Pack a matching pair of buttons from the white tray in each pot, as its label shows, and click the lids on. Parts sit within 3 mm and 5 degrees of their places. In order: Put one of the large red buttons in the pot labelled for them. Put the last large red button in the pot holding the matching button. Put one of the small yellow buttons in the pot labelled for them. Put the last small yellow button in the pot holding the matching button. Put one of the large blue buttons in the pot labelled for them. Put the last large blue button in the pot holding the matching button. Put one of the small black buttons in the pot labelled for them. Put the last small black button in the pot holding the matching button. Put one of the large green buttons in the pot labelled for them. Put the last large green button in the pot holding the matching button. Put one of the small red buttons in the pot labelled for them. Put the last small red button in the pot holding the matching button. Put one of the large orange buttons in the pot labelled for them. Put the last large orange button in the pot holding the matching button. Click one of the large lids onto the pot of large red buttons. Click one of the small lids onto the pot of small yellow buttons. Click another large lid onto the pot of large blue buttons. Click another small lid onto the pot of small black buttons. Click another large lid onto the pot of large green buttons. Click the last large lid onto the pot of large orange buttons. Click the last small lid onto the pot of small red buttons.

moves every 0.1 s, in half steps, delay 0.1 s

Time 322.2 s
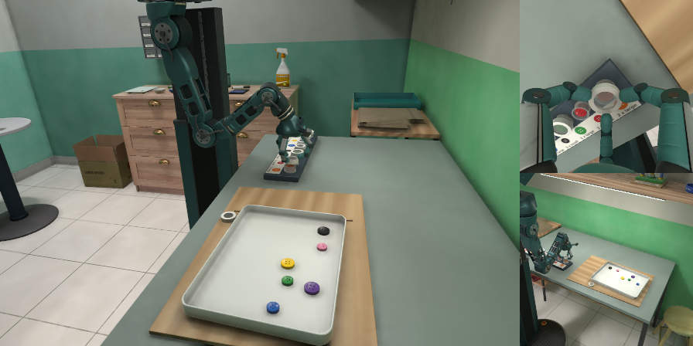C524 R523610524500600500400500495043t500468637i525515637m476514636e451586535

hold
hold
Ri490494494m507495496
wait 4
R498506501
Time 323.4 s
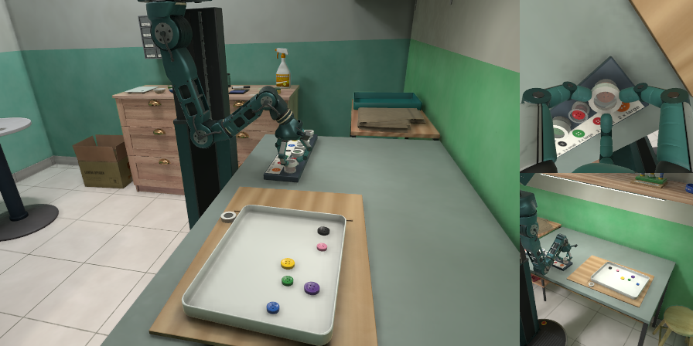C524 R522613524500600500400500495043t500468637i525515637m476514636e448587536

R500510500m507494497
Rm507494497
Rm507494497
Rm507494496
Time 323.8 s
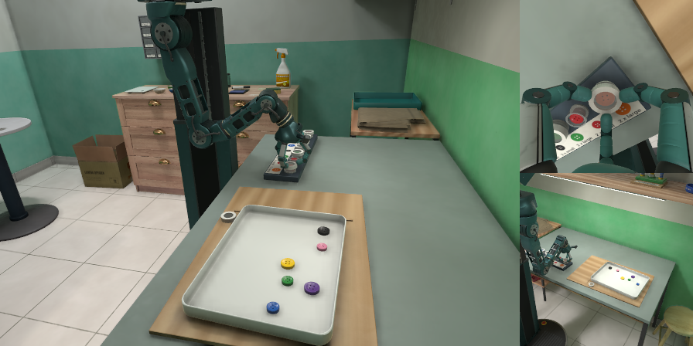C524 R522615525500600500400500494043t500468637i525515636m476514636e447587537

hold
R500502500t500508497i488493493m509493495
R500508500t500511495i485491490m513491492
R500512500i484490490m513491492
R500516500m513491492
R500520500i484490490m513491493
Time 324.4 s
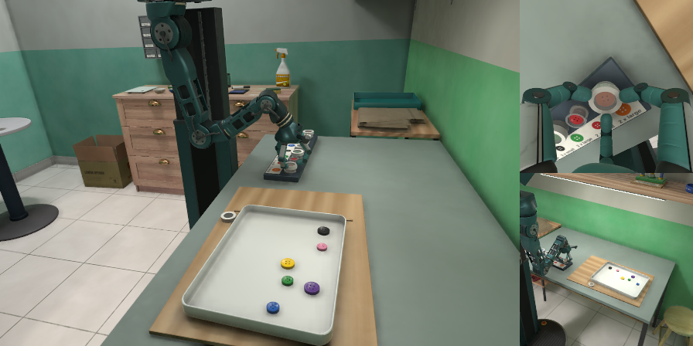C524 R522616524501600500400501495043t500468637i525515636m476514636e446587537

R500522500m513491493
Rt500512494i484491491m515492492
hold
hold
R500512500t500511495i485492493m513492493
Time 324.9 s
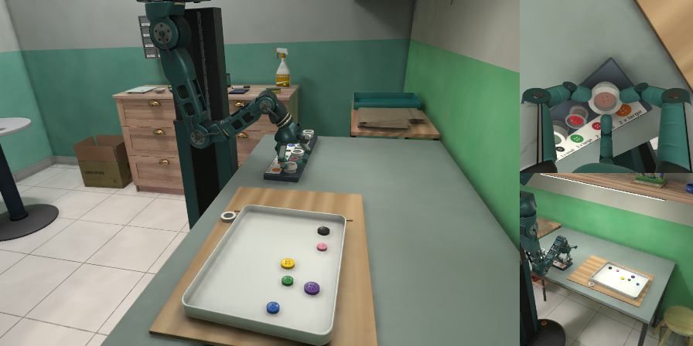C524 R522616524501600500400501495043t500468637i525515635m476514635e446587537

R500506500t500510496i486492494m513493495
R500500500i487492494m512493495
R500494500t500509496
Ri488493494m511494494
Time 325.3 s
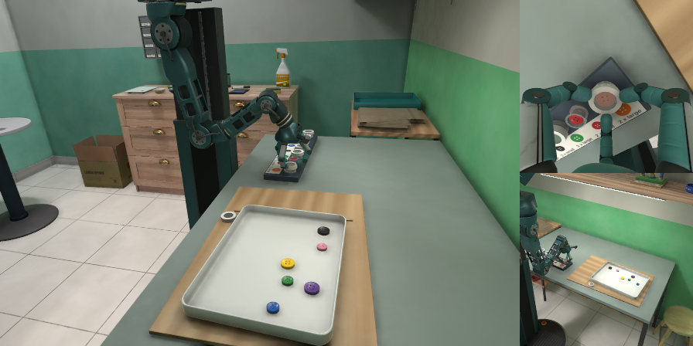C524 R522616524500600500400500495043t500468637i525515636m476514636e446587537

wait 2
R500498500t500504498i494496497m506497497
R500500500t500500499i499500500m501500500
Rt500499501i501500500m499500500
Rt500498503i502501500m498501500
Rt500497504
Rt500498503m498501500
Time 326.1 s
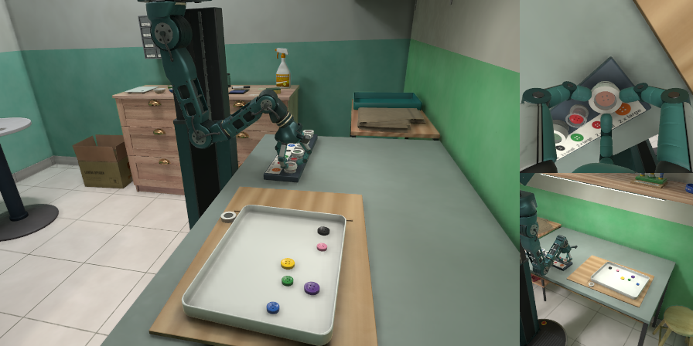C524 R522615524500600500400500495044t500467638i526515637m475514636e447587537

hold
R498492501t500501498i502501501m497502501e500492500
R498478501t500502497e500476500
R500462500e502462499
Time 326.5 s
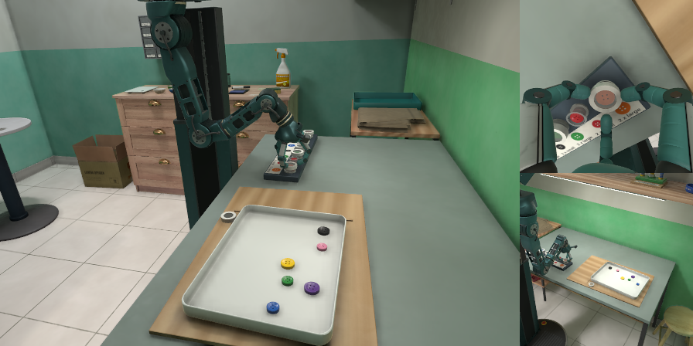C524 R522613525500600500400500495049t500466639i528516637m472516637e447585537

R500450500e504456499
R500448500e504456499
R500454500m500500501e504458499
R500460500e502460499
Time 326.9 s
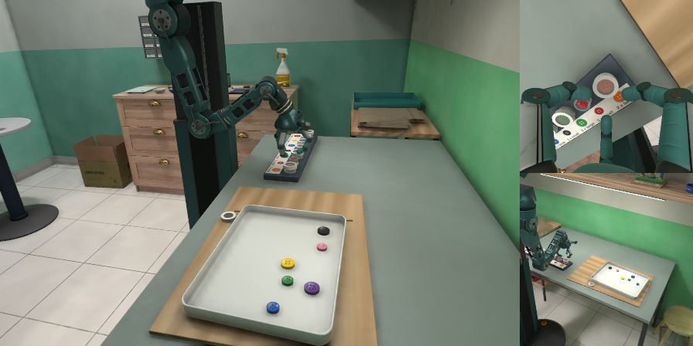C524 R522602525500600500400500495049t500467638i529516638m471517637e447576536

R500462500e500460500
R500462500e500460500
R500462500e500460500
R500470500e496460501
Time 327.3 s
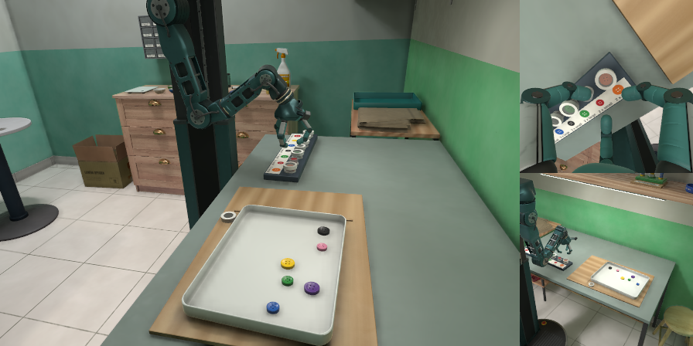C524 R522595525500600500400500495049t500467638i529516638m471517638e447569536

R500484500e494472502
hold
hold
hold
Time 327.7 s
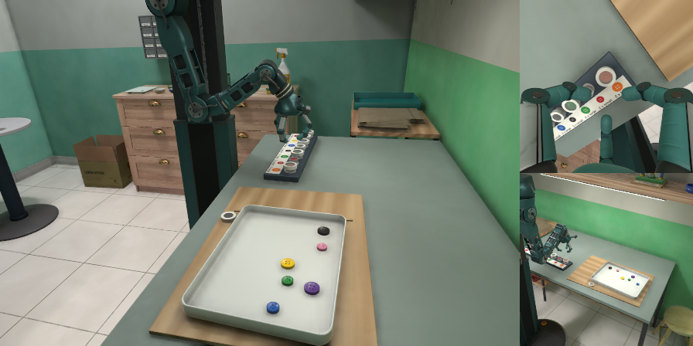C524 R522592525500600500400500495049t500467638i529516638m471517638e446563537

hold
R494500490t500500499i499500499m501500499
R485504479500498500500t500501499i498499499m502499499
R472510458500494500500t500504498i495497498m505497498
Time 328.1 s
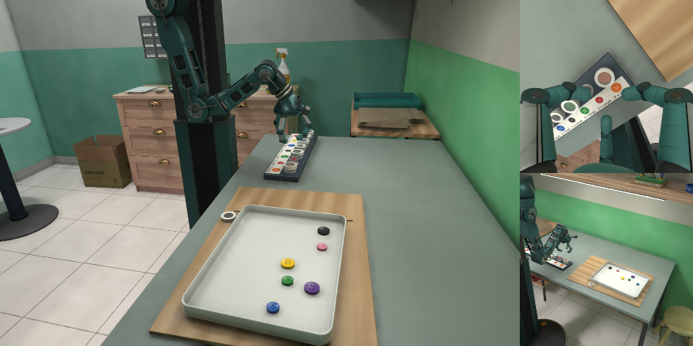C524 R521592523500600500400500494049t500467638i528516637m472516638e446563536

R458516439500488500500t500501500i499499500m501499500
R449518423500484500500t500500499i501500500m499500499
R441520413500480500500
R440522409500478500500
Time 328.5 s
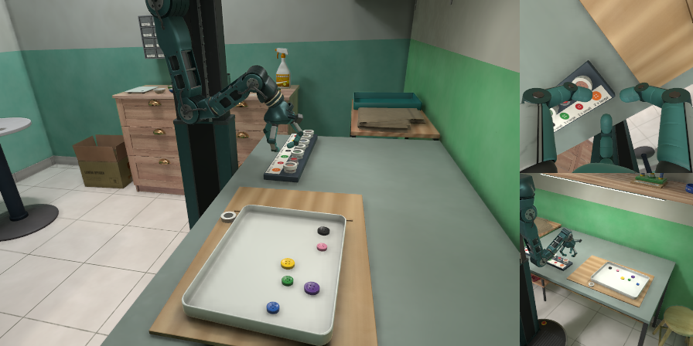C524 R512596509500600500401500485045t500469637i526515637m473515637e441564535

R440524409500478503500
R439522408498478501500
R439522408498476501500
R439522408498476501500
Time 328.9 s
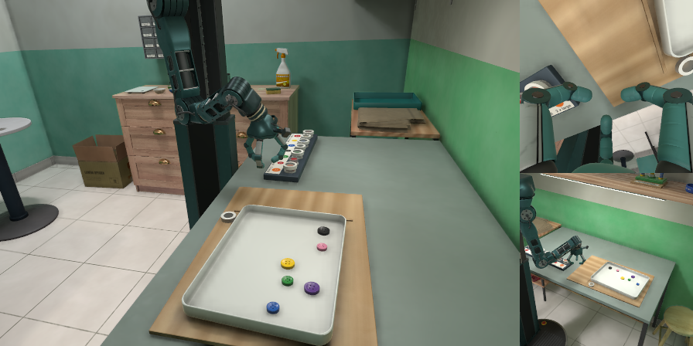C524 R497601487500600500406500466047t500469636i527516637m472516636e439564529

R440522406498478501500
R440522409500478500500
R440522409500478500500
R444526414498478501500
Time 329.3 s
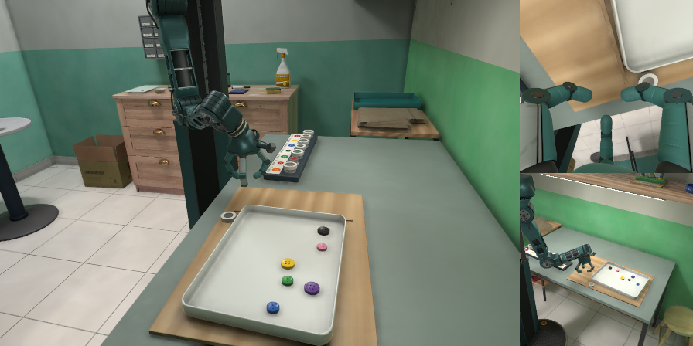C524 R485606469501600501412501453047t500469636i527516637m472516636e440562520

R449532423498478501500
R462540441498480501500
R474542461498484501500
R486534481498490501500
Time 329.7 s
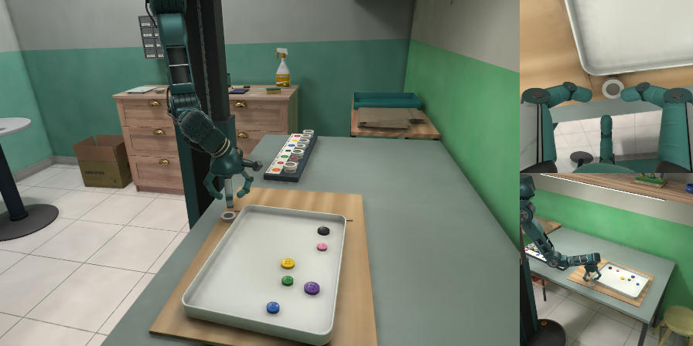C524 R475613454500600501420501440047t500469636i527516637m472516636e440558507

R495522494498494501500
R500512500
hold
hold
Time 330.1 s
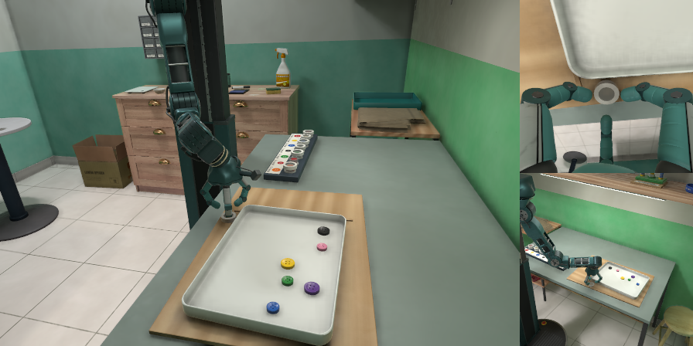C524 R474618453500600500423500437047t500469636i527516637m472516636e441556504

hold
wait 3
R500504500
R500512500
R499520498
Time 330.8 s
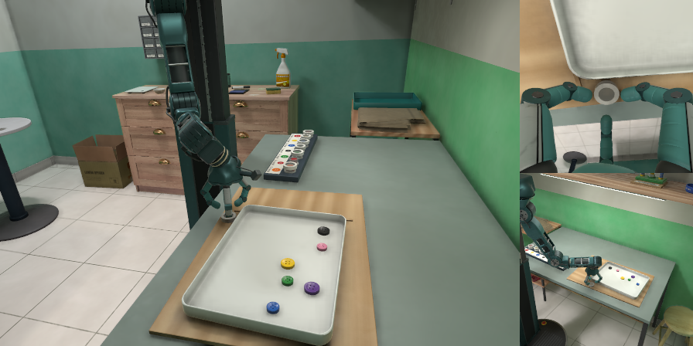C524 R474618453500600500423500437047t500469636i527516637m472516636e441556504

R499524498
R502518499
R502512499
hold
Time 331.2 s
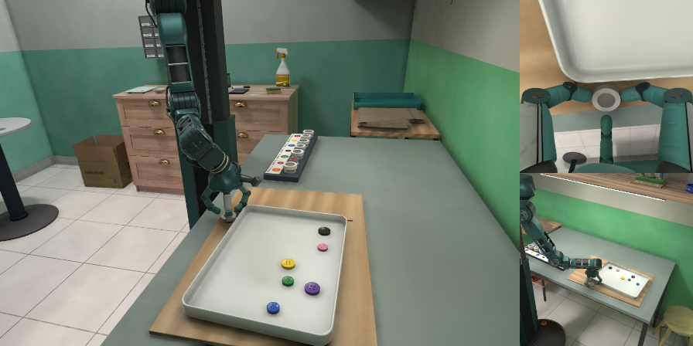C524 R474623452500600500423500437047t500469636i527516637m472516636e441556504

hold
hold
Rt500504500i496497500m504498500
hold
